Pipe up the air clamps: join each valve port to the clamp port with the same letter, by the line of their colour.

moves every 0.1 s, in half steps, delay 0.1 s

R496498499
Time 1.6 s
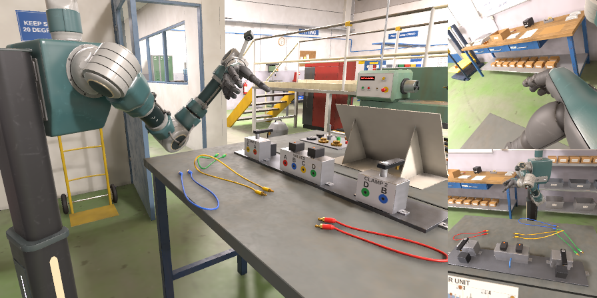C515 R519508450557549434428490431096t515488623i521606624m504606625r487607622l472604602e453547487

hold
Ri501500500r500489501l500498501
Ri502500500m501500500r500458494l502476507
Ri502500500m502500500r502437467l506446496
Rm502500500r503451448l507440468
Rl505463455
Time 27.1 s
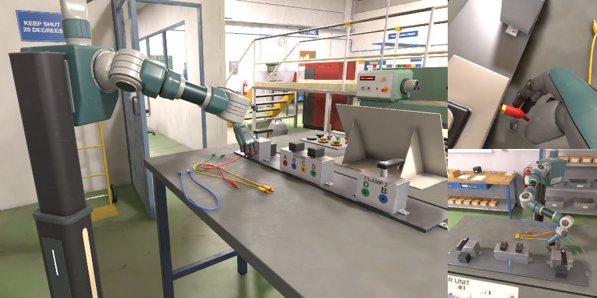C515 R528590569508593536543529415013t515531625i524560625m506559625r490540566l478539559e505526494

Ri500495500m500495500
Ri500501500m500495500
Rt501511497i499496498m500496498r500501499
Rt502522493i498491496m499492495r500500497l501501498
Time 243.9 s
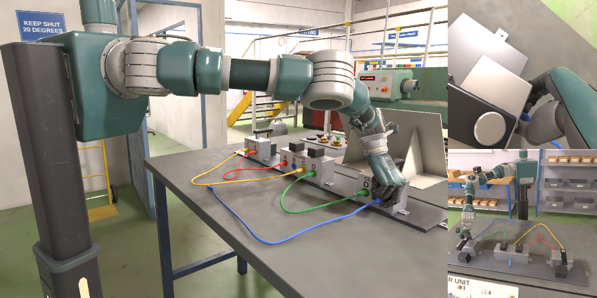C515 R609588437490597524545526415012t513533624i524559626m506560625r490543556l478541551e547503394

Rt500497500i500502500m500503500
Rt500499500i500502500
Rt500498500i500504500m500502500r500499500
R493498496502502494500t501495500i500509499m500505500r500500503l501498503
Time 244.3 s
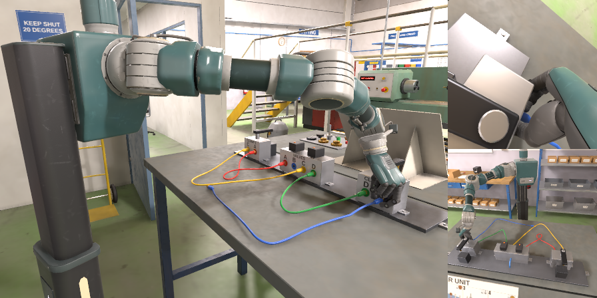C515 R609588438490597524545526415017t513530624i524561626m506563625r490543556l478541551e547503394

R489498495503504488500i500506500r500499504l500498505
R483498493505508481500t501497500l500499504
R481500495507510475500r500497504l500500502
R481500495508514471500t501499501r500498504l501500502e497492472
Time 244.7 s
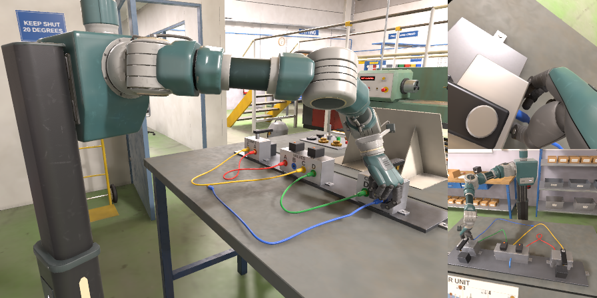C515 R608589437501596527544524414027t514526624i524568625m506568625r490541560l478540555e546502387

R484500498507514469500
R485498500507514467500t501500500r500500502l500500502
R486500498507514467500r500500502l500500502
R487502496507514467500
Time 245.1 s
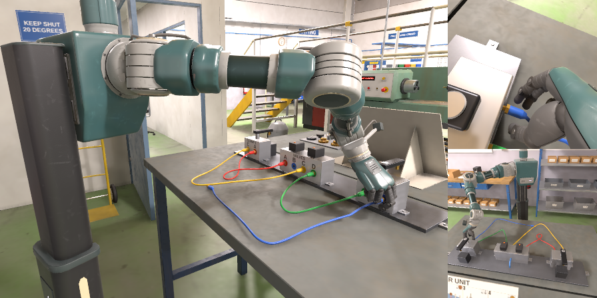C515 R606589436522593530541519411028t515525625i524568626m506568625r490539564l479539557e546501384

R487502496508512465500r500501501l501500502
R487502496506512464500r500501501
R488502499506512464500
R487504501506512464500
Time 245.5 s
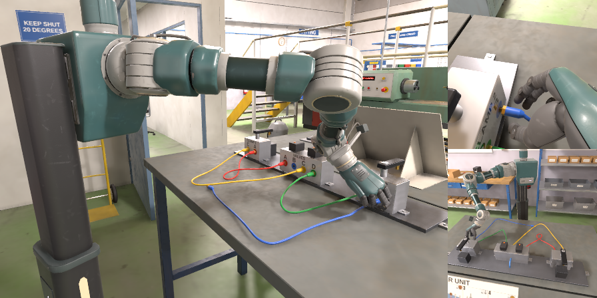C515 R605589436547583531538513408028t515526624i524568626m506568625r490540566l479539559e545502382

R487504501506512464500
R488506499506510464500
R488506497504510464500
R490506497504510464500
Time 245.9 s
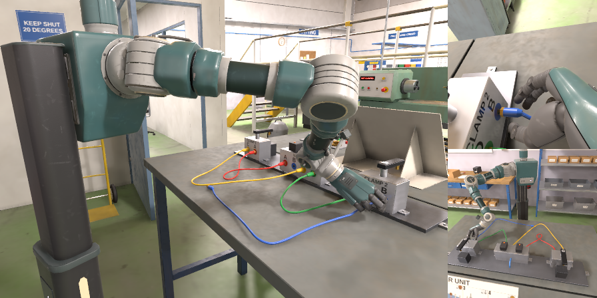C515 R604589436568567530533507406028t515525624i524568626m506568625r490540566l479539560e546507385

R490504499504510464500
R490504499503508468500
R492504500503506474500
R494502498
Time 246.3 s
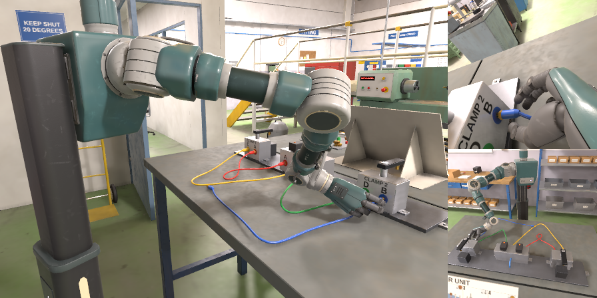C515 R604589436585546526529501404028t515525624i524568626m506568625r490540566l479539560e545513392

hold
R496498499501500498500l500499500
hold
hold
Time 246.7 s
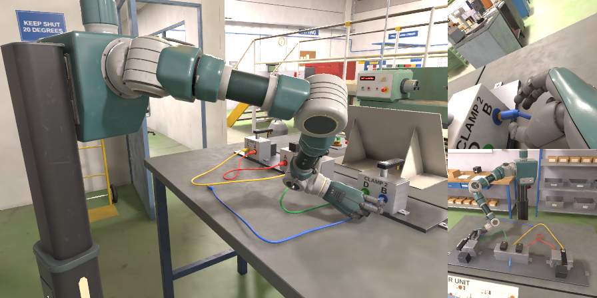C515 R603589436588541526528501404028t515525624i524568626m506568625r490540566l479539560e545515393

R496498499498504499500t500502500i500497500m500497500
R496498499498508499500t500504500i500494500m500495500
Rm500495500
R498498501500504500500t500504500i500494500m500495500
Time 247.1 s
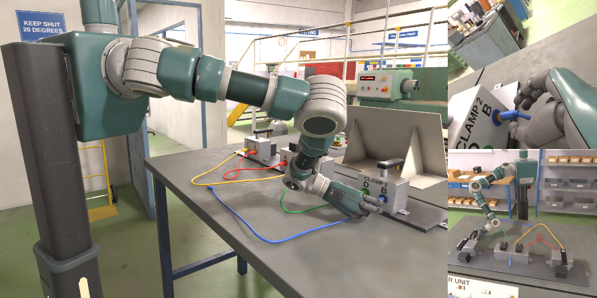C515 R603589435588540523526500403023t515527624i524565626m506565625r490540566l479539560e545515394

Rt500503500i500494500m500495500
Rt500503500i500494500m500495500
Rt500503500i500494500m500495500
Rt500504500i500494500m500495500
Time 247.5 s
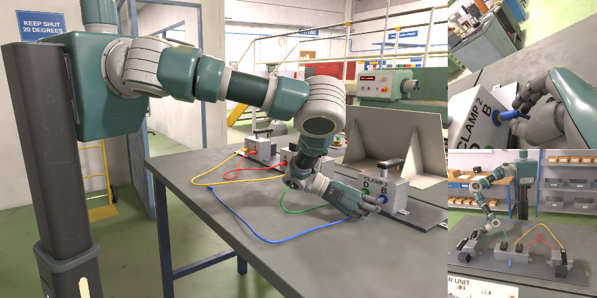C515 R603589435589541522524500403012t515531624i524558626m506559625r490540566l479539560e545515395

Rt500504500i500494499m500495500
Rt500504500i499498499m500495500
Rt500499500m500495500
Rt500502499i499498499m500499499
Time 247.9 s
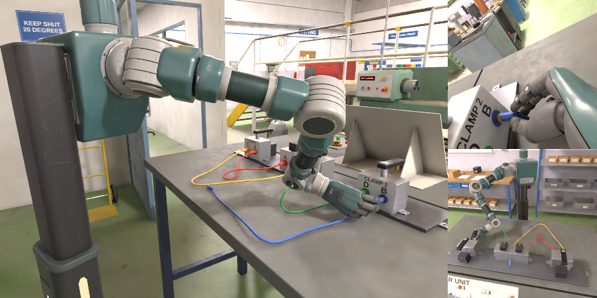C515 R603589435589541522524500403005t515534625i524554626m506553626r490540566l479539560e545515395

Rt501509497i499494498m500496497r500500499l500501499
Rr500500498l500501498
Ri499495499r500500497
Rl500500498
hold
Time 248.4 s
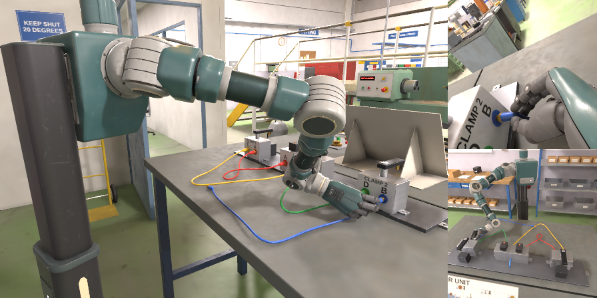C515 R603589435589541522524500403003t515535624i524553625m507553625r490540564l479540558e545515395

hold
R500494500498500506500r500501499
R500490500495498509500
R502492501
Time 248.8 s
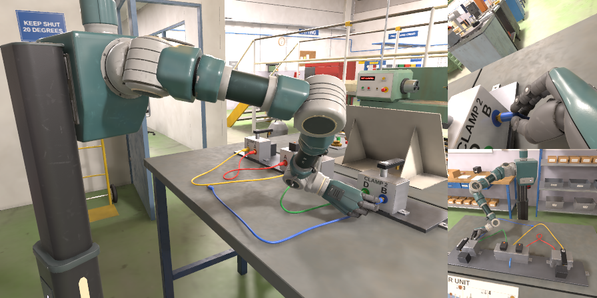C515 R603589435588543522524500403003t515535624i524552626m507553625r490541563l479539557e545515395

R504496501
R507496504t501508498
R509496507r500500501
R512496510
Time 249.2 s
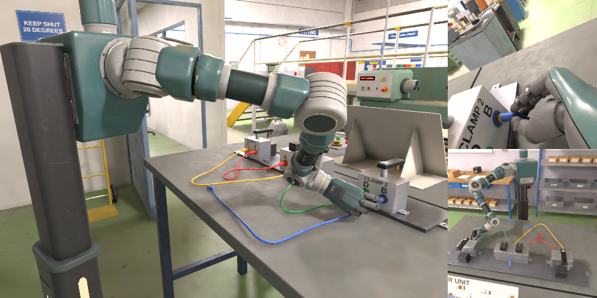C515 R604589435587545521525499403002t515535624i524552626m507553625r490541562l479539557e545514394

R514498510e502496515
R515498513
R517496513
R516498511
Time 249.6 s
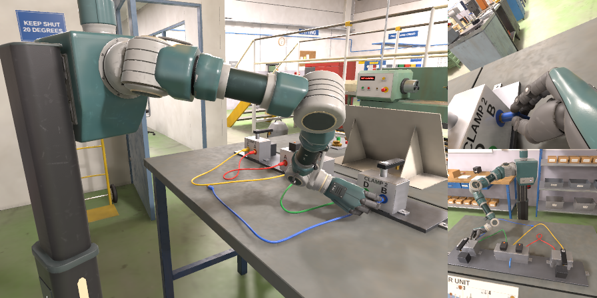C515 R605588436587545521524499403002t514535624i524552626m507553625r490541563l479539557e545513396

R517496513
R518496516
R522498517
hold
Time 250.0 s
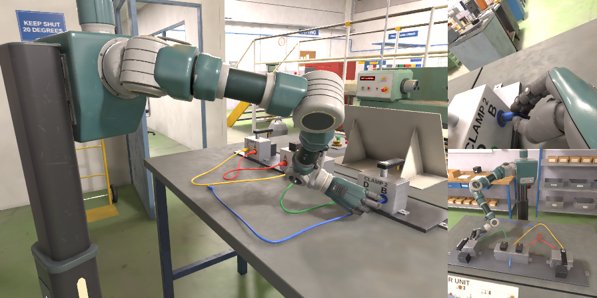C515 R605588436587545521524498403002t513536624i524553626m506554625r490541563l478539557e545514396

R520498516
Rt503509498i498494498m499494498r500500499
hold
R518498516t503511497i498493497m500493497
R510500509
R500502500t504512496i498492496m500491496r500500499
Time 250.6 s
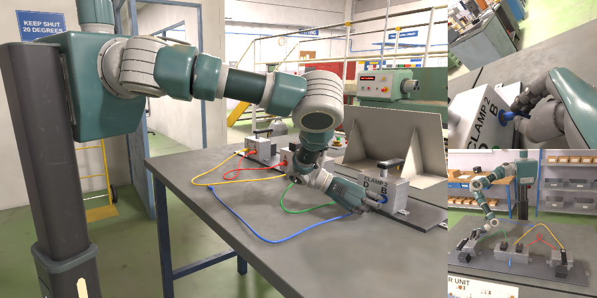C515 R605588436587545521524499403002t512538623i524553626m506555625r490541563l479539557e545514397

R493502496
R489502495t503514496i497490497m499489496l500501499
R489500495t503515495i497490497
Rt503512496i497491497m499491496
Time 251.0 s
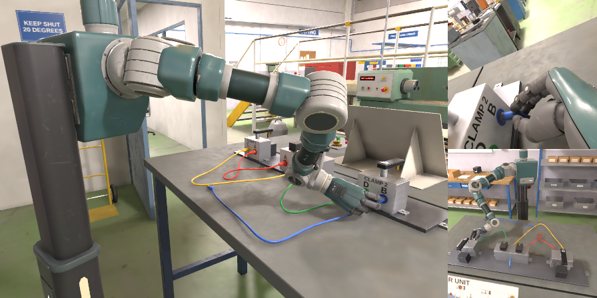C515 R605589436587545522525499403001t514537624i525553626m506555626r490541562l479540556e546513395

Rt502508498i498494498m500493497
Rt502506498i498495498m500494497
Rr500500501l500499501
Rt501503499i499500499m500499498
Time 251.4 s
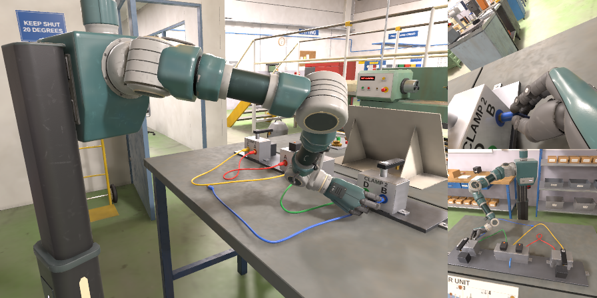C515 R604588436587544522525499403001t515536624i524552626m506554626r490541562l478540556e546513395

Rt501496500i501509500m500507499r500500502l500500502
Rt500491500i501513500m500513499r500500502l500500502
R495500496t500491500i500514500m500512500r500500502
Ri499508500r500500502l500500502
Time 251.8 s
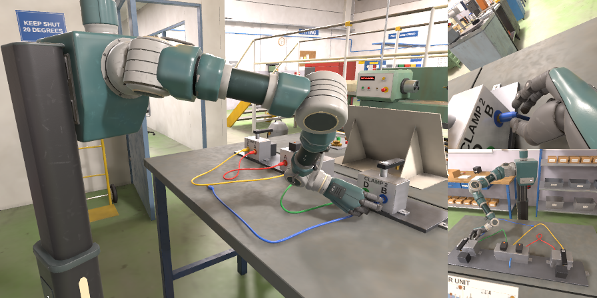C515 R604589435587545522525499403020t515529624i525564625m506565625r490541564l478540558e545513394

Rm500502500l501500502
Rr500499501l501499502
hold
R494498498
R490494497499502502500
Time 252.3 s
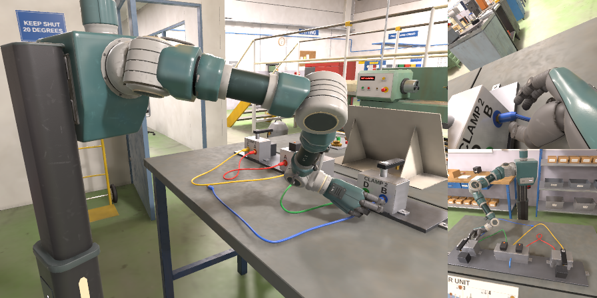C515 R604589435587545522525499403025t515526624i524567625m506567625r490540566l479539560e545513394

R480478490497502510500
R471460484495500519500
R472450482492498527500l500500499
R475452487491498533500
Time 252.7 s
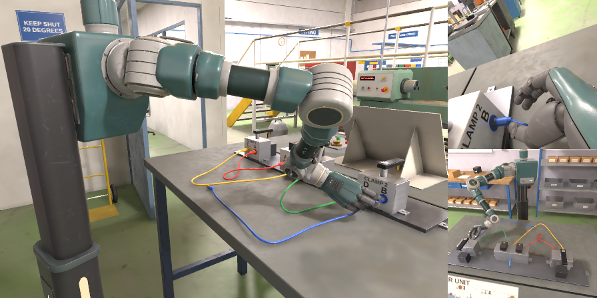C515 R600584433582553520524499403026t515526624i524567625m506567625r490540566l479539560e546510390

R470458496491494533500
R460464503491488531500
R443478509490480526500
R429490515492474521500t500501500
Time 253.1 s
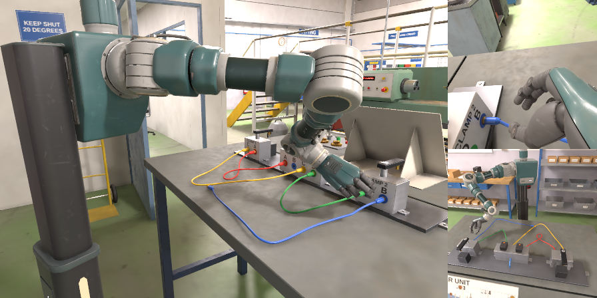C515 R590577433564574521532499405026t515526624i524567625m506567625r490540566l479539560e545501379

R422500519493470517500
R421504523492468514500
R421506523492468512500
R418506525492468512500e500496500
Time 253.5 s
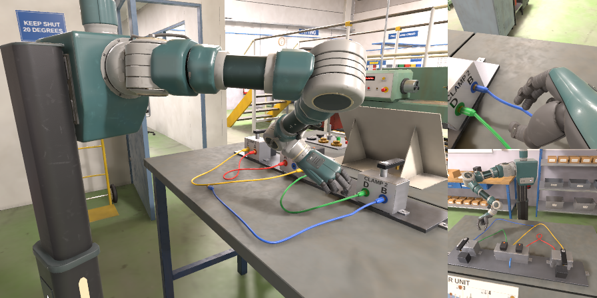C515 R576578437551581528550499413025t515527624i524567625m506567625r490540566l479539560e544501376

R420506525492468512500e502492507
R422506526490468512500e502500507
R434506521491472510500e502500507
R448504516493478509500e501502504
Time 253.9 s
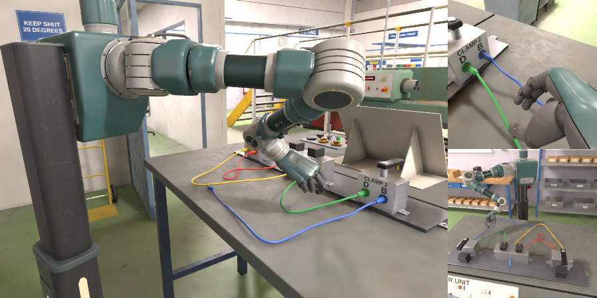C515 R560580442537587533568499427025t515527624i524567625m506567625r490540566l479539560e545500378

R468502510496488505500e501500504
hold
hold
hold
hold
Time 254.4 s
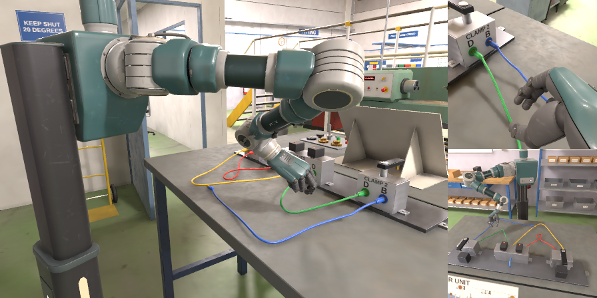C515 R555580444532589533573500432025t515527624i524567625m506567625r490540566l479539560e545500379

hold
R498496499
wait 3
B500500504
B499501517
